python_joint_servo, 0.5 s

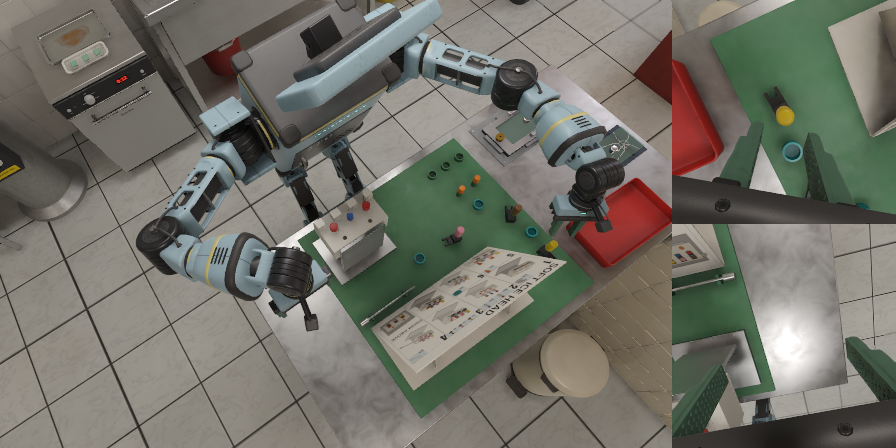R joints 139 55 -92 95 -73 107 -137, 481 -329 278, 0 0 -100, 0 -100 0, 110. L joints 119 31 -94 45 100 -79 -24, 700 320 143, 21 -16 -97, -62 -79 0, 38. Torso joints 439. Base. Camera 710 -338 1180, -34 17 -93, 57 82 -6
right.servo_j([2.422, 0.955, -1.613, 1.666, -1.272, 1.868, -2.391])
right.gripper.move(0.110)
left.servo_j([2.076, 0.544, -1.636, 0.793, 1.747, -1.385, -0.425])
left.gripper.move(0.038)
torso.move(0.439)
base.move(0.000, 0.000, 0.000)

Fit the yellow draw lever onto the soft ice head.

right.servo_j([2.422, 0.954, -1.613, 1.665, -1.272, 1.868, -2.392])
left.servo_j([2.032, 0.527, -1.628, 0.772, 1.732, -1.348, -0.433])
